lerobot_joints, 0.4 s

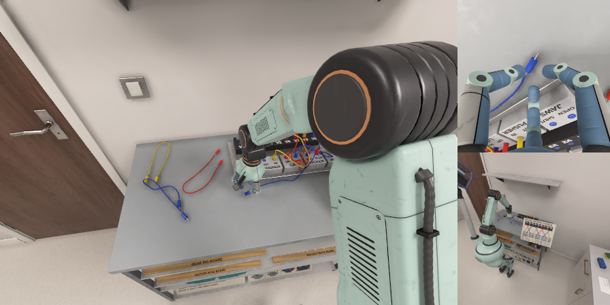R joints -11 25 110 -2 36 -10, 441 91 909, 1 0 -100, 92 39 1, 28, tips 0 -22 146, 19 11 146, -19 11 146. Torso joints 274. Base. Camera 51 202 1523, 67 -7 -74, -10 -99 0
{"j1.pos": -11.2, "j2.pos": 24.9, "j3.pos": 110.2, "j4.pos": -2.4, "j5.pos": 36.4, "j6.pos": -10.1, "grip.pos": 19, "thumb_x.pos": 0.0, "thumb_y.pos": -21.6, "thumb_z.pos": 146.4, "index_x.pos": 18.8, "index_y.pos": 11.1, "index_z.pos": 146.4, "middle_x.pos": -18.9, "middle_y.pos": 11.1, "middle_z.pos": 146.1, "t1.pos": 273.7, "forward.pos": 0.0, "left.pos": 0.0, "turn_left.pos": 0.0}

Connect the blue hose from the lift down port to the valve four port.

{"j1.pos": -11.1, "j2.pos": 25.7, "j3.pos": 109.9, "j4.pos": -2.6, "j5.pos": 36.1, "j6.pos": -10.0, "grip.pos": 19, "thumb_x.pos": 0.0, "thumb_y.pos": -19.7, "thumb_z.pos": 145.9, "index_x.pos": 16.5, "index_y.pos": 9.6, "index_z.pos": 145.4, "middle_x.pos": -17.1, "middle_y.pos": 9.7, "middle_z.pos": 145.6, "t1.pos": 273.7, "forward.pos": 0.1, "left.pos": 0.1, "turn_left.pos": 0.0}
